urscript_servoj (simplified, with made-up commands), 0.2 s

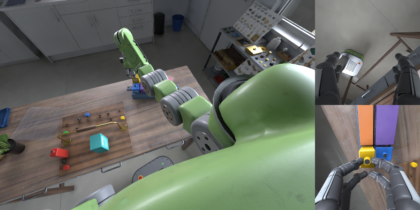R joints -1 55 5 43 134 129 -17, 690 -181 168, 0 0 -100, -88 47 0, 14, tips 18 -15 147, 18 15 146, -18 10 145, -18 -7 145. L joints 93 -20 75 55 126 141 -120, 64 598 124, 0 0 -100, 89 45 0, 126, tips 18 74 147, 18 -74 147, -18 -74 147, -18 74 147. Torso joints 808. Base. Head -30 60. Camera 91 -32 778, 43 -25 -87, -50 -87 0
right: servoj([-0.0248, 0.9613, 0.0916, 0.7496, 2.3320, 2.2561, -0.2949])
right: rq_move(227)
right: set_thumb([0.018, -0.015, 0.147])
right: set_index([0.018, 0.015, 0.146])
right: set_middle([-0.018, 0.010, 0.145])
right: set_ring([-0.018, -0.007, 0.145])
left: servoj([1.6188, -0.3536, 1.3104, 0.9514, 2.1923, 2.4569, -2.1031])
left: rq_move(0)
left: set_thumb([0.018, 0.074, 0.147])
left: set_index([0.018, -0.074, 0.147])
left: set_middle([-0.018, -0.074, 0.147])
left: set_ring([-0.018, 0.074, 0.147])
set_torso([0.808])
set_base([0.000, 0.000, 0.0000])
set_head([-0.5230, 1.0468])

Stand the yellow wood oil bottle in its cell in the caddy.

right: servoj([-0.0253, 0.9585, 0.0891, 0.7534, 2.3344, 2.2480, -0.2853])
right: rq_move(255)
right: set_thumb([0.018, -0.011, 0.145])
right: set_index([0.018, 0.009, 0.144])
right: set_ring([-0.018, -0.008, 0.145])
set_base([0.000, 0.000, -0.0002])
